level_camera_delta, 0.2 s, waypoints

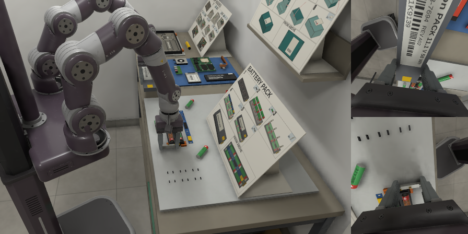R 2 745 794, 2 100 -10, -98 0 -17, 51. L -98 693 1169, 6 94 -34, 99 0 17, 59. Base. Camera 781, 2 61 79, 100 -4 0

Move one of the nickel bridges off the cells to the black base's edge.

R500501501500500500496 L500500500500500500490 B500500500
